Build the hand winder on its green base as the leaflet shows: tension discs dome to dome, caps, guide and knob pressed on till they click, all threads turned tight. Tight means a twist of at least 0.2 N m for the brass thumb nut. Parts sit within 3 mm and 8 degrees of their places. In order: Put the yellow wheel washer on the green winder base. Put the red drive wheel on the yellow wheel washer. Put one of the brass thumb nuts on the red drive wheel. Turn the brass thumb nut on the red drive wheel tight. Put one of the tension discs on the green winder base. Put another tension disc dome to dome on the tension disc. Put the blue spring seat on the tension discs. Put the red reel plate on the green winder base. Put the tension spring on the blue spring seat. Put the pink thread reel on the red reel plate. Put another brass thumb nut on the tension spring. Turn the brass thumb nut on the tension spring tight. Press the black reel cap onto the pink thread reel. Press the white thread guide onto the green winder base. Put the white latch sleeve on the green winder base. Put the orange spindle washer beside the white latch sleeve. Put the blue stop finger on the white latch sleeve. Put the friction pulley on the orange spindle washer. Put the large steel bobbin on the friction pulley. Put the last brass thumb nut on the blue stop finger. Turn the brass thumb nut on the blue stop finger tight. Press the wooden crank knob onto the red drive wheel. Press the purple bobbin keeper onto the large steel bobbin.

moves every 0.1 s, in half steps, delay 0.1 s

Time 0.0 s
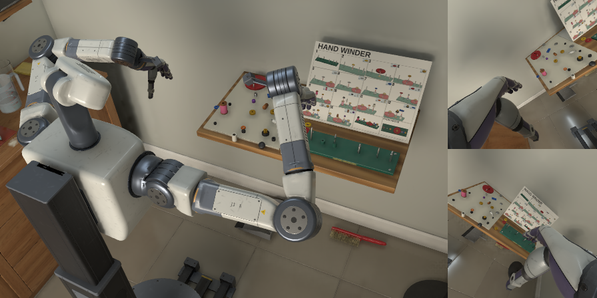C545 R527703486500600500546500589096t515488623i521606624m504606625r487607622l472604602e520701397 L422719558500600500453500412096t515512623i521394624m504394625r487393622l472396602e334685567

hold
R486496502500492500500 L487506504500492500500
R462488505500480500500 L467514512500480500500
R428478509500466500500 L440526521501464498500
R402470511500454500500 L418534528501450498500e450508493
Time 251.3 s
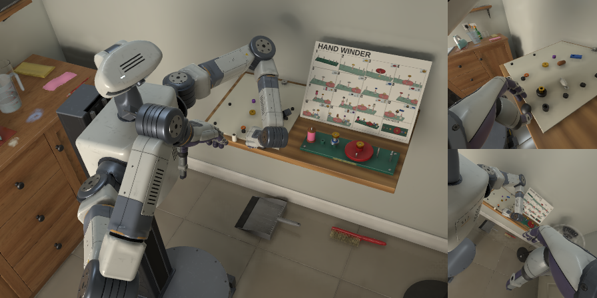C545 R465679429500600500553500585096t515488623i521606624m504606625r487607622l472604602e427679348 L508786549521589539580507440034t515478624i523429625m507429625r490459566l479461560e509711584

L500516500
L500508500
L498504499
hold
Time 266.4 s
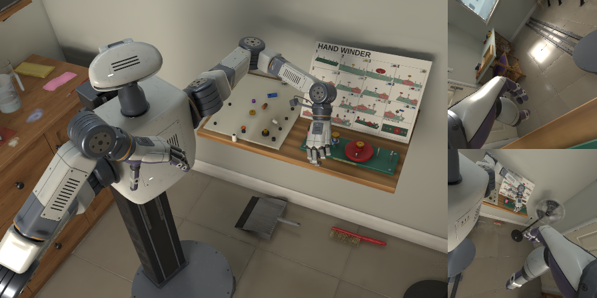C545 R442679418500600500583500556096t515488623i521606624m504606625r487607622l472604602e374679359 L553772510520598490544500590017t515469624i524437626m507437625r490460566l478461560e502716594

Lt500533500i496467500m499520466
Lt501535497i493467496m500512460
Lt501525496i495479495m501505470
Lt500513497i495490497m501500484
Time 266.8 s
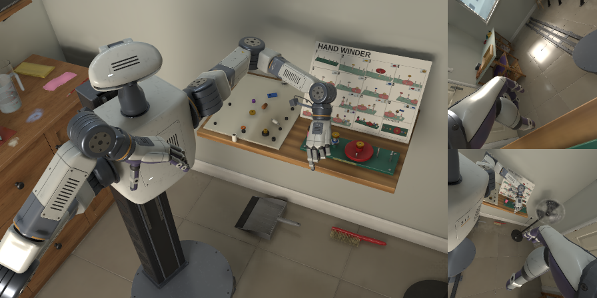C545 R442679418500600500583500556096t515488623i521606624m504606625r487607622l472604602e374679359 L553772510520598490544500590054t515499626i520404627m505457592r490460566l478461560e502716594

Li498497499m500500493
hold
Lm500500498
hold
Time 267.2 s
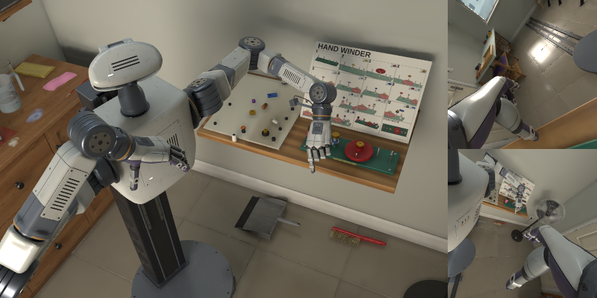C545 R442679418500600500583500556096t515488623i521606624m504606625r487607622l472604602e374679359 L553772510520598490544500590072t515512623i515394624m506456575r490460566l478461560e502716594

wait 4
L499500502500498500500
L501498507499490497500
L503494517500478496500t500490502i500506502
L503490529498466495500t500482502i500512502
L503488535499456493500i500512501
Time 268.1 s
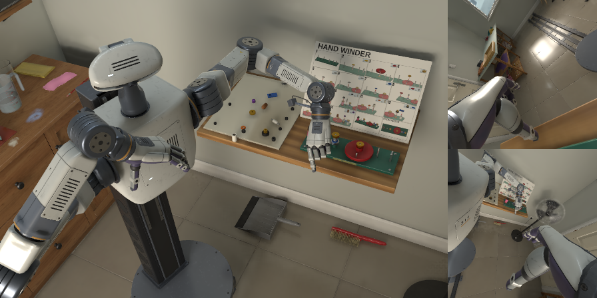C545 R442679418500600500583500556096t515488623i521606624m504606625r487607622l472604602e374679359 L553771512522597492538500593069t515510623i515395624m506457574r490460566l478461560e499717595

L503486542500450491500t500489500i500511500e429508525
L503486547501446489500t500490500i500510500e427506521
L505486552501442489500t500487500i500512500e426504518
L506486555504442488500t500488500i500511500e428498518
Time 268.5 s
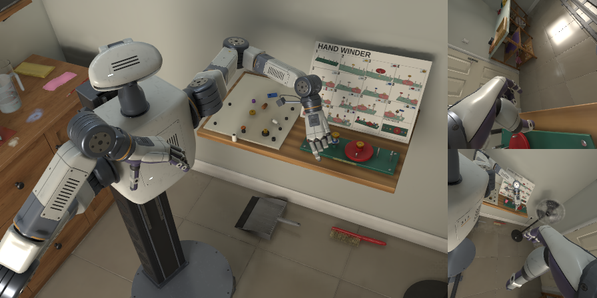C545 R442679418500600500583500556096t515488623i521606624m504606625r487607622l472604602e374679359 L555769520528596500506499600043t515492625i515411626m506457574r490460566l478461560e486718600

L506486559505442489500t500490500i499511500e438496511
L505488561505442489500t500492500i499512500e439498510
L506490564505442491500t500491500i500512500e445504506
L503492564506442492500t500497500i500507500e454510502
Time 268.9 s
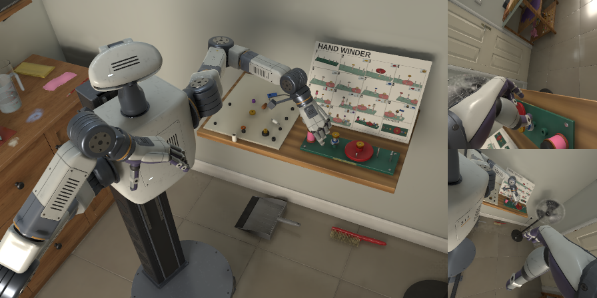C545 R442679418500600500583500556096t515488623i521606624m504606625r487607622l472604602e374679359 L556766532533593514466497594022t515479625i515426626m506457574r490460566l478461560e473718602

L502496566509442491500t501490497i502512497m500500499r500500499l501500499e462516499
L501498565511442492500t500495500i500505500m500499500r500500499l501500500e470520498
L496504565512442495500t501487497i502513497m500500499l501500499e477526497
L493506563512442495500t502477491i503523491m500500497r500500497l500500497e484524496
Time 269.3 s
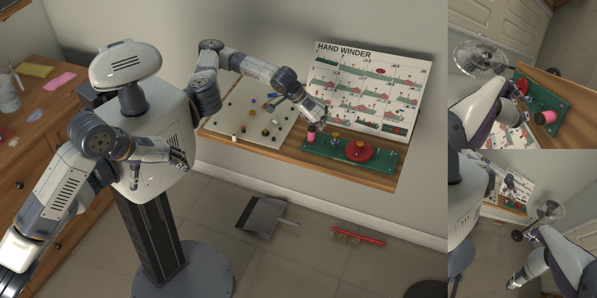C545 R442679418500600500583500556096t515488623i521606624m504606625r487607622l472604602e374679359 L556765546529590532432496574007t515469623i516438624m506457573r490460566l479461559e465721603

L485512560513442496500t500496499i500504499m500500501r500500501l500501500e491512500
L480514557513442496500t499510503i498489503r500500501l500500501e505484503
L475518554514444498500e516460508
L471522553516444499500l500500501e526466506
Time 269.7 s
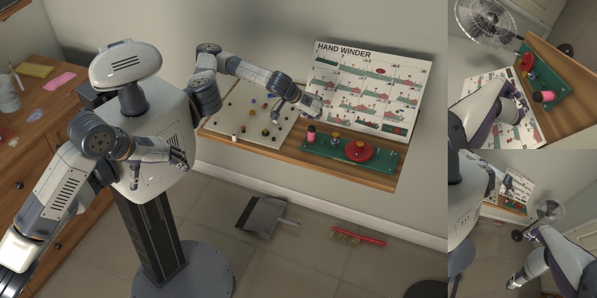C545 R442679418500600500583500556096t515488623i521606624m504606625r487607622l472604602e374679359 L553767560514586549407494537001t515465623i516441624m506456574r490460566l479461559e464720603

L464526549518444500500
L460528545517444502500
L452528541518444505500e546486498
L450530537517444506500e559468498
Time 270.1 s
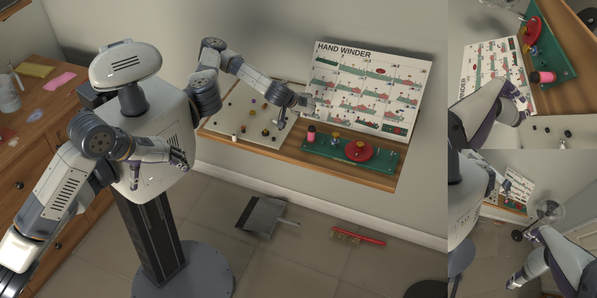C545 R442679418500600500583500556096t515488623i521606624m504606625r487607622l472604602e374679359 L546771569496581559400492504008t515470624i515437625m506456575r490460566l479461560e468719603

L447532534519446507500e571452498
L449532530518448509500e572456494
L451530527515452510500e571458489
L454528524514456512500e564466488
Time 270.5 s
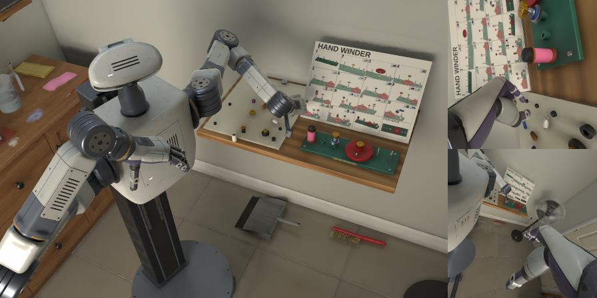C545 R442679418500600500583500556096t515488623i521606624m504606625r487607622l472604602e374679359 L535777576471573562406491467008t515470624i515437625m506456575r490460566l479461560e479711602

L461526520512462513500e556476486
L468524515508468511500e547482486
L477518511505476507500e535486489
L486514506504486504500e524488492
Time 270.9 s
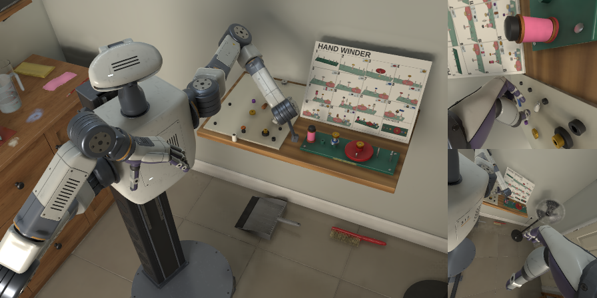C545 R442679418500600500583500556096t515488623i521606624m504606625r487607622l472604602e374679359 L526781580451566557419488443008t515470624i515437625m506456575r490460566l479461560e490706600

L492508503501494503500e513496497
Le504496496
hold
L500498500500500500500
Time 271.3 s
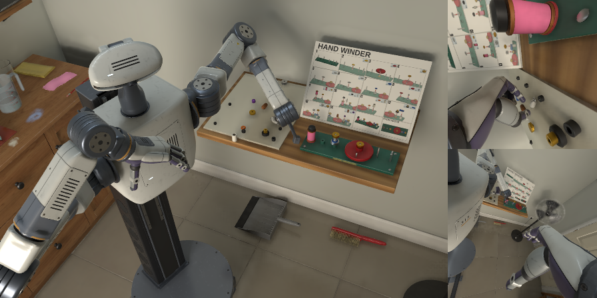C545 R442679418500600500583500556096t515488623i521606624m504606625r487607622l472604602e374679359 L524783581446564554423488437008t515470624i515437625m506456575r490460566l479461560e493704599

L500500500
hold
hold
L499502497510500489500e522494491
L496504494516500481500e543486481
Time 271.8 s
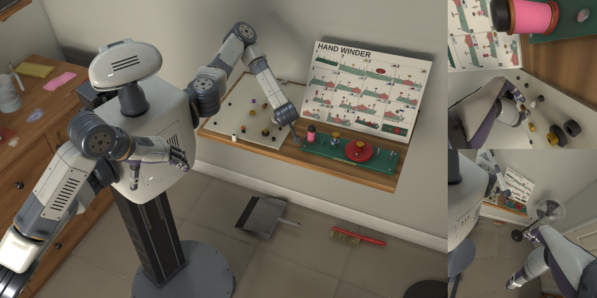C545 R442679418500600500583500556096t515488623i521606624m504606625r487607622l472604602e374679359 L524783581446564554423488437008t515470624i515437625m506456575r490460566l479461560e493704599

L496510494515500483500
L499516497e536494482
L500520500e527494487
L499520502e524492488
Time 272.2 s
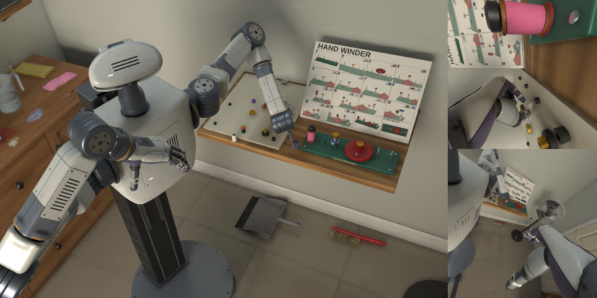C545 R442679418500600500583500556096t515488623i521606624m504606625r487607622l472604602e374679359 L524785580452564560422501437008t515470624i515437625m506456575r490460566l479461560e500702595

L500516500e518496491
L501510498e515494492
hold
L500502500
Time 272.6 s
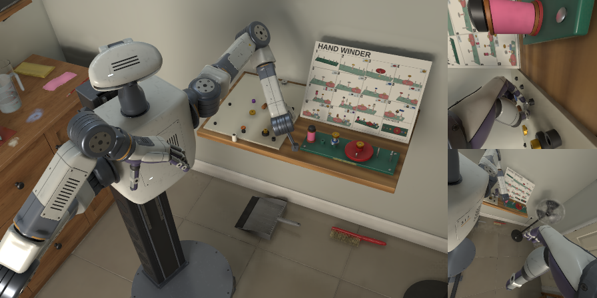C545 R442679418500600500583500556096t515488623i521606624m504606625r487607622l472604602e374679359 L524788580452564560422500437008t515470624i515437625m506456575r490460566l479461560e505701593

hold
Lt500494500i500503501
hold
Li501504500
Lt500495500i501507500
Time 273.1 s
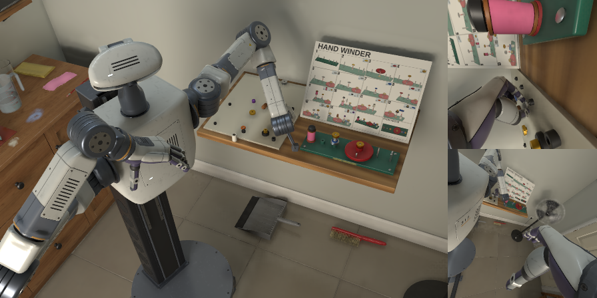C545 R442679418500600500583500556096t515488623i521606624m504606625r487607622l472604602e374679359 L524788580452564560423501437003t515466625i515439626m506456574r490460566l479461560e505701593

Lt501497499i501506498
Lt501492497i501510496m500500498r500500498l500500498
Lt502487495i503514494m500500497r500500497l501500497
Lt501490497i501509497m500500497
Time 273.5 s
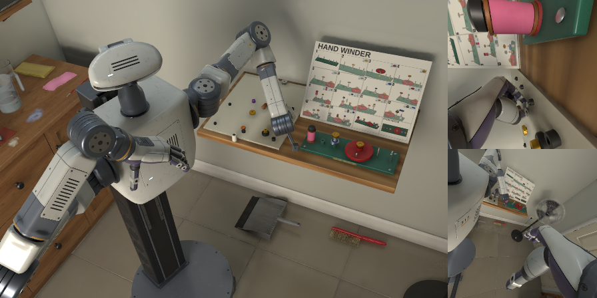C545 R442679418500600500583500556096t515488623i521606624m504606625r487607622l472604602e374679359 L524788580452564560423501437002t515465624i516441625m506456574r490460565l478461559e505701593

Lt501492498i501507498m500500497r500500497l501499497
Lt501491497i501509497m500500497r500500497
Lt501494498i501506498m500500497l500500498
Lm500500497r500500497l500500498
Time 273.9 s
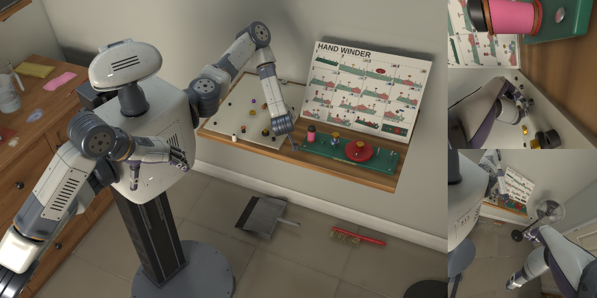C545 R442679418500600500583500556096t515488623i521606624m504606625r487607622l472604602e374679359 L524788580452564560423501437001t515465624i516441625m506456570r490460561l479460555e505701593

Lm500500497r500499498l500499498
Li501506499m500500497
L498486499
L497460496e487476504
L493428487r500499500e478458509
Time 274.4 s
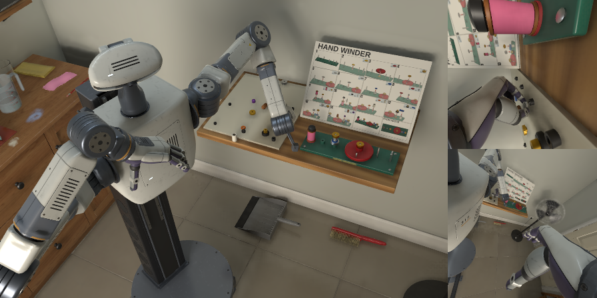C545 R442679418500600500583500556096t515488623i521606624m504606625r487607622l472604602e374679359 L524788580452564560422500437002t515465624i516441626m506456566r490459559l479459553e505701593

L488402476e478444504
L484388470i501507498e474438503
L481384466t501492498i501508497r499499499e480428495
L484396470t501490497i501510496m500500499r499499498l500499499e487424487
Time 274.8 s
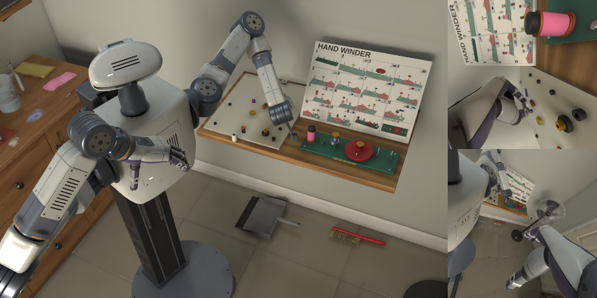C545 R442679418500600500583500556096t515488623i521606624m504606625r487607622l472604602e374679359 L522771576452565559422501437002t515465624i516441626m506456566r490458559l479459553e500691595

L489428477t501489496i501511496m500499498e497438483
L496462489t501487496i502512496r500499498l500499498
Lm500500498
Lt501491498i501508498
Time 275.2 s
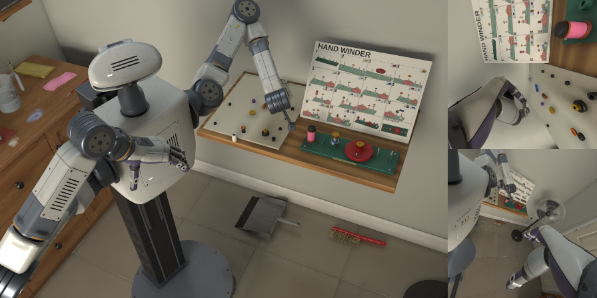C545 R442679418500600500583500556096t515488623i521606624m504606625r487607622l472604602e374679359 L519755571452565560422501437002t515465624i516441625m506455564r490457557l478458552e498679592

Lt501494499i501505499
Lm500500501r500500501l500501501
Li501506498m500500502r500501501
Lr500501502l501501502
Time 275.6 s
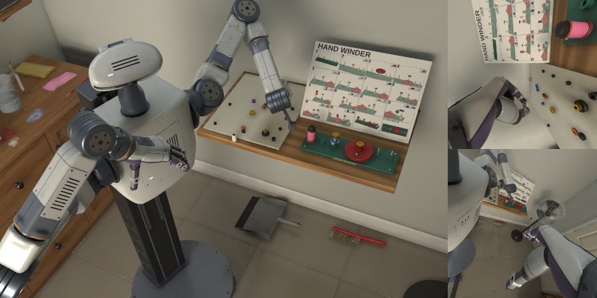C545 R442679418500600500583500556096t515488623i521606624m504606625r487607622l472604602e374679359 L519755572452564559423500437002t515465624i516440626m507455563r490457556l478458551e498679592

hold
L501500498
hold
hold
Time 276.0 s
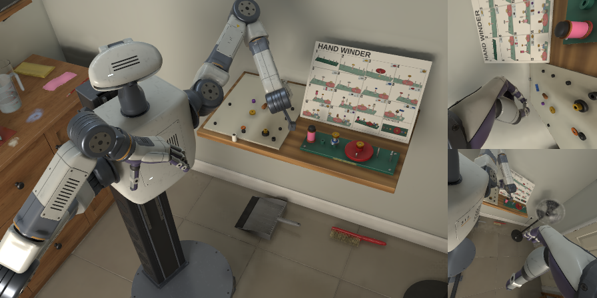C545 R442679418500600500583500556096t515488623i521606624m504606625r487607622l472604602e374679359 L519755572452564560423500437002t515465625i516440626m507455565r490458558l479459553e498679592

hold
L510502512494506504500e484472496
L523504525487512504500e464450495
L537506539479518507500i501507498m500500501e442444500
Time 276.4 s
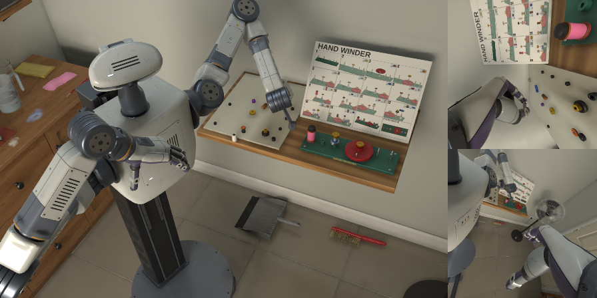C545 R442679418500600500583500556096t515488623i521606624m504606625r487607622l472604602e374679359 L521755573452565559421498439002t515465625i516440626m507455565r490458559l479459553e497678592

L546506541472524506500t500492497i501508497
L550508543470526507500t501491497i502509497m500500499r500499499l500499499
L550508539468528506500t501489497i502510497r500499498
L547510531468528506500t501488496i502512496m500500498l500499498
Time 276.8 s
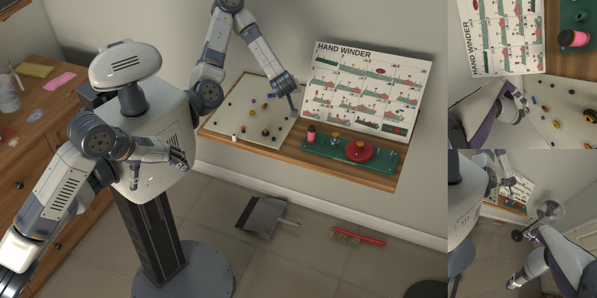C545 R442679418500600500583500556096t515488623i521606624m504606625r487607622l472604602e374679359 L530757580457573553413483453002t515465624i516441625m507455565r490458558l479459552e485669593

L545512523468526506500t501487496i501513496r500500498
L540512514468526506500
L537512507469526504500
L531514500467526503500m500499499
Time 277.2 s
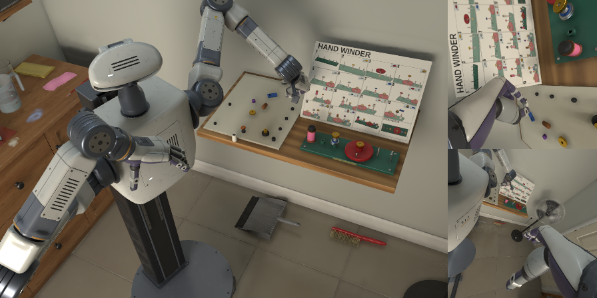C545 R442679418500600500583500556096t515488623i521606624m504606625r487607622l472604602e374679359 L539760584462581544408471474001t515464624i516441626m507455563r490457556l478458551e476668594

L529514492466524505500
L522514484466524505500
L516516477467524503500e484528514
L510516471465524503500t501492497i501509497
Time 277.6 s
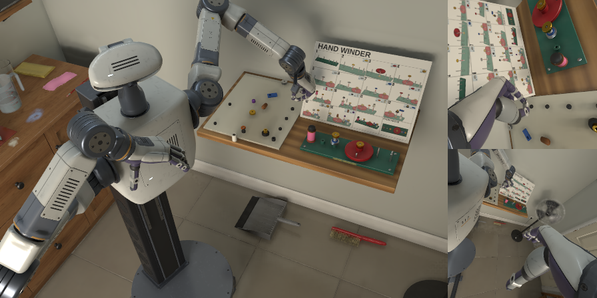C545 R442679418500600500583500556096t515488623i521606624m504606625r487607622l472604602e374679359 L544763582465588531407464497001t515464624i516441626m507455563r490457556l478458551e472670596

L506516467465522503500t501493498i501508498
L501516462465522503500t501495498i501506498m500501501r500500501l500500501
L494518459467522503500m500501502l500501501
L490518457465524503500r500500502l501501502
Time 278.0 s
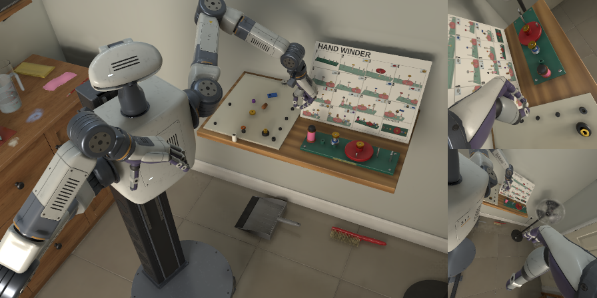C545 R442679418500600500583500556096t515488623i521606624m504606625r487607622l472604602e374679359 L545766574467593515409464520002t515465624i516441626m507455563r490457556l478458551e470676599

L486518457465524503500m500500502
L480518459464524504500
L477518461466524505500
L473518464466524505500
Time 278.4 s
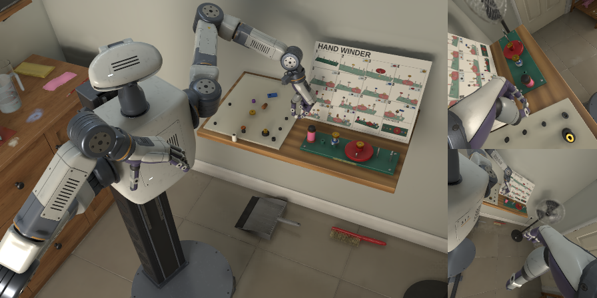C545 R442679418500600500583500556096t515488623i521606624m504606625r487607622l472604602e374679359 L542770565465594498415469543002t515465624i516441625m507455565r490457558l479459553e467686602

L472520468469524504500
L468518470468524506500
L465518476468526506500
L465518480468526506500
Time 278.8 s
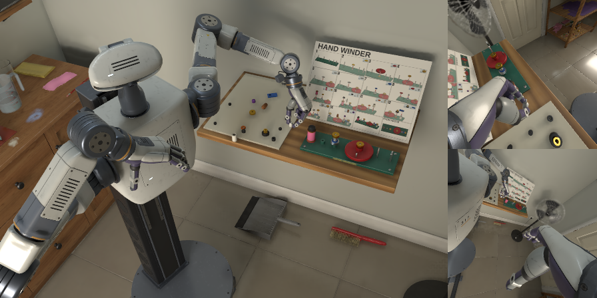C545 R442679418500600500583500556096t515488623i521606624m504606625r487607622l472604602e374679359 L536774558461591484425478562002t515465624i516441625m507455565r490457558l479459553e464696604

L462520486470528507500
L462520492471528508500
L459520497471528508500
L461516503473526509500
